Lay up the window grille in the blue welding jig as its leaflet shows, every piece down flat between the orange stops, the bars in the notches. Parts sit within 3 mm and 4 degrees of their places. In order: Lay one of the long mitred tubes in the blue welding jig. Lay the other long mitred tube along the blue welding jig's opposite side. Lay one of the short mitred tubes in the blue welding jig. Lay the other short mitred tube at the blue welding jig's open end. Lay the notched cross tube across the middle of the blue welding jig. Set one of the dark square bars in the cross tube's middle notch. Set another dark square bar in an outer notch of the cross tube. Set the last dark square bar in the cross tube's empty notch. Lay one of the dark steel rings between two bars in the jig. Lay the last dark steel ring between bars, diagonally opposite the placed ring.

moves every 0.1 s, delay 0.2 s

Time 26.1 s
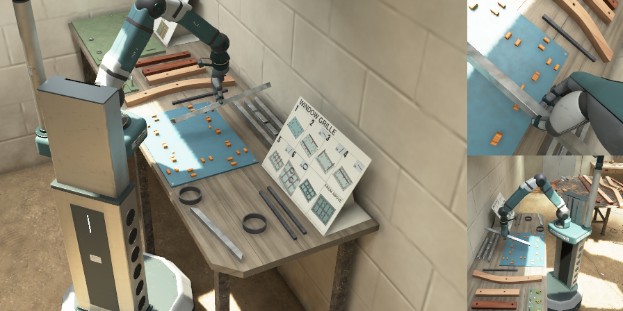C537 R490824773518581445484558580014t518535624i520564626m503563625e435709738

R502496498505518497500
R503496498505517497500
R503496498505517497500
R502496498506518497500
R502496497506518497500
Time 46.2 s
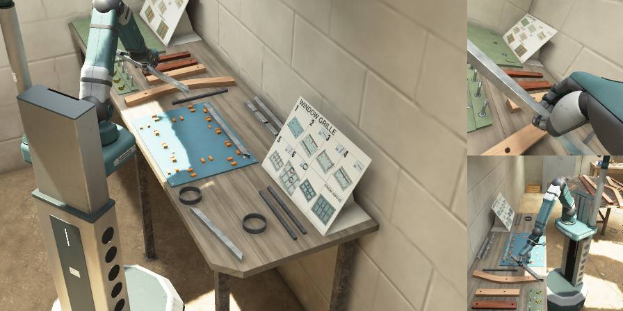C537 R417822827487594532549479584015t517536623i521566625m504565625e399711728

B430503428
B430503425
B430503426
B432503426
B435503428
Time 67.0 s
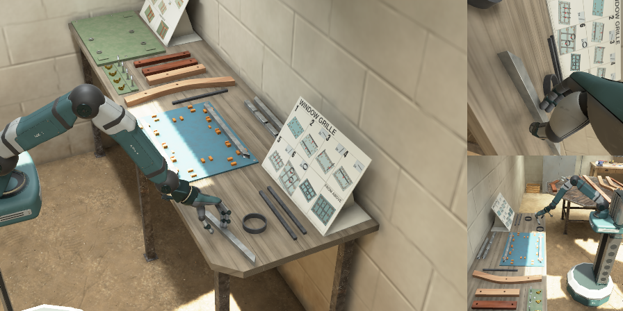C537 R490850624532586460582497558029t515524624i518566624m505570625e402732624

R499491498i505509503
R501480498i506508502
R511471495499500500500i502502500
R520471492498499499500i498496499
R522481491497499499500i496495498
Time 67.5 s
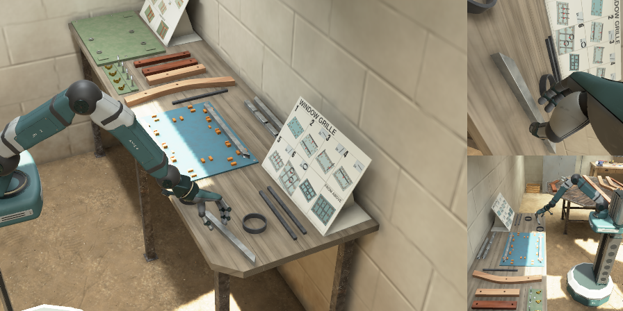C537 R490844624529586459582500558033t515524624i525575627m505570625e399728624

R518490493498499499500i497496499
R510495496
Ri500499500
hold
hold
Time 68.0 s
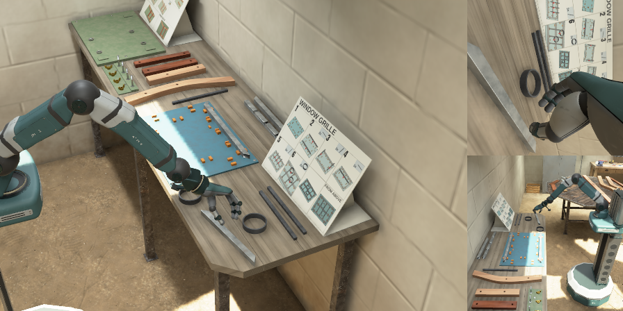C537 R498837620531585457581500559031t515524624i521570626m505570625e399727623

hold
hold
R501500501
R501501502
R500501501
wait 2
R500510500
R500521500
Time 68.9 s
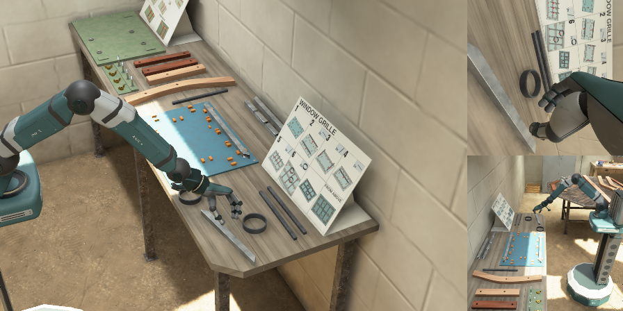C537 R499837620531585457581500559031t515524624i521570626m505570625e399727623

R500529500
R500529500
R500524500
R500517500
R499513500
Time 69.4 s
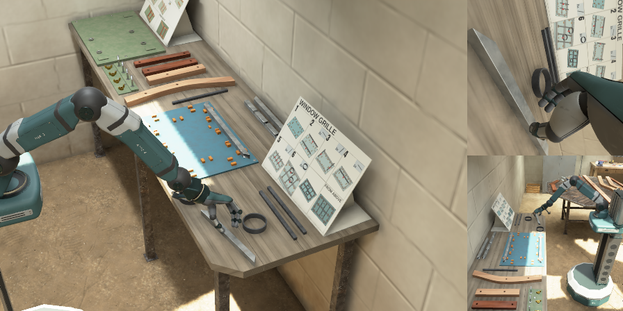C537 R498847620531585457581500559031t515524624i521570626m505570625e403734623

R499510500
R500507500
hold
hold
hold
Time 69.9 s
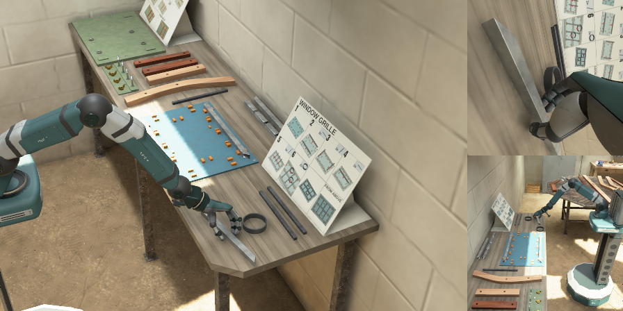C537 R498854620531585457581500559031t515524624i521569625m505570625e406738623

hold
Rt500504500i500495500m500495500
hold
Ri500495500m500495500
Rt500503500i500494500m500495500
Rt500503500i500494500m500495500
Rt500503500i500494500m500495500
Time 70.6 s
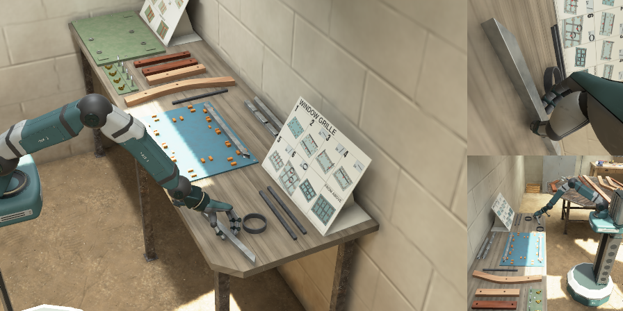C537 R499854620531585457581500559022t515528624i521565626m505565625e406738623

Rt500503500i500499499m500500499
Rt500508498i500493498m500497499
Rt501517494i499488495m500494497
Rt502518494i499486495
Rt502516495i499488496
hold
hold
hold
hold
R500500499
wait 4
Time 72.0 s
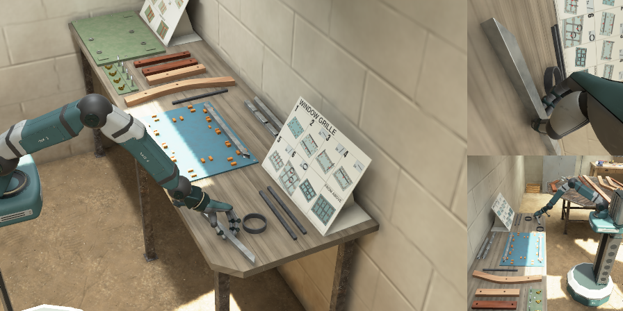C537 R499854620531585457581500559015t516531624i520561625m504561625e406738623

hold
Rt503515495
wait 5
R500492499
R500484499
R500473499
R499465500
R500454501
R499448501
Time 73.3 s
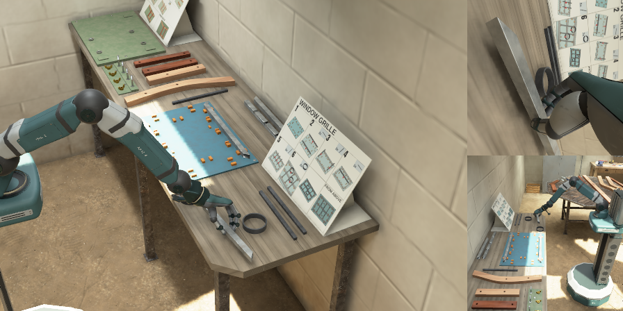C537 R498846620531584457581500559015t517531624i520561625m504561625e403734623

R497445502502502502500
R495446505504504503500
R492452509508506506500
R488462513510509508500
R486476515511510510500
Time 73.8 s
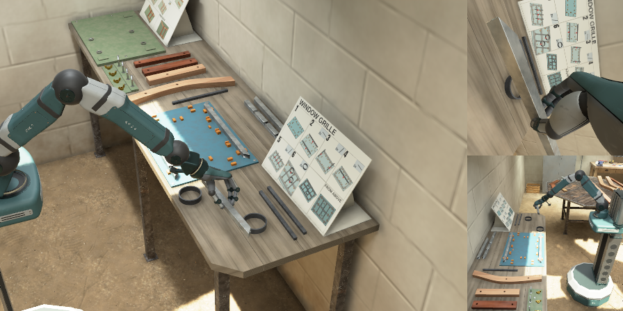C537 R497820622528587459583500556015t517531624i520561625m504561625e392719623

R485489516511511510500
R485499517511512510500
R485503517511512510500
R485504517510513511500
R485504517509513511500
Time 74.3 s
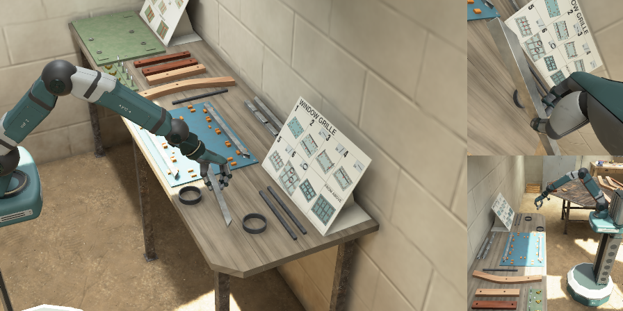C537 R488812631505597475592506539015t517531624i520561625m504561625e385713625

R485504517508513510500
R485505517508513510500
R484505517507513511500
R484505518507514511500
R484505518506514511500
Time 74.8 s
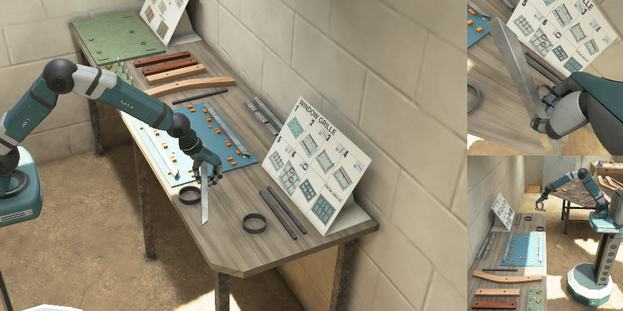C537 R479815640482598492596519518015t517531624i520561625m504561625e385713627

R484505518505514511500
R484505518504515511500
R483506518504515511500
R483506518503515510500
R483506518502515510500
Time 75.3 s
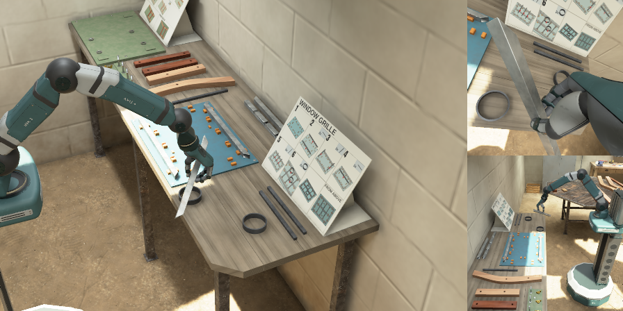C537 R470818650463592509592538495015t517531624i520561625m504561625e386714631

R482505518501515511500
R482506519500515511500
R482506519499515511500
R482506519498515511500
R481506520498515510500
